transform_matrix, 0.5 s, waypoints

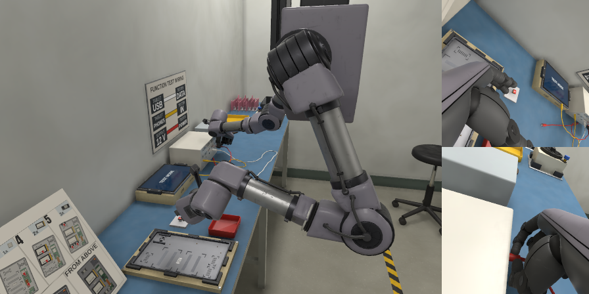R 472 -637 837, 24 -1 -97, -27 -96 -6, 0, tips 13 38 108, 22 55 110, 5 45 63, -12 43 56, -28 40 51. L 310 121 985, 4 -97 -23, -81 -17 57, 96, tips 15 12 123, 26 -105 124, 5 -106 125, -16 -106 122, -40 -102 103. Base. Camera 1 882 1440, 28 -89 -35, -96 -28 -3
right matrix: 0.932 -0.272 0.237 0.472 -0.279 -0.960 -0.007 -0.637 0.230 -0.060 -0.971 0.837; gripper: 0.000; thumb: 0.013 0.038 0.108; index: 0.022 0.055 0.110; middle: 0.005 0.045 0.063; ring: -0.012 0.043 0.056; little: -0.028 0.040 0.051
left matrix: 0.591 -0.806 0.041 0.310 -0.162 -0.168 -0.972 0.121 0.790 0.568 -0.230 0.985; gripper: 0.096; thumb: 0.015 0.012 0.123; index: 0.026 -0.105 0.124; middle: 0.005 -0.106 0.125; ring: -0.016 -0.106 0.122; little: -0.040 -0.102 0.103
base: 0.000 0.000 0.000

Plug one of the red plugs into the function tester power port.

right matrix: 0.931 -0.274 0.243 0.484 -0.280 -0.960 -0.009 -0.634 0.236 -0.059 -0.970 0.840; gripper: 0.001; thumb: 0.019 0.056 0.097; index: 0.021 0.036 0.096; little: -0.028 0.041 0.051
left matrix: 0.590 -0.806 0.041 0.311 -0.162 -0.168 -0.972 0.121 0.791 0.567 -0.230 0.985
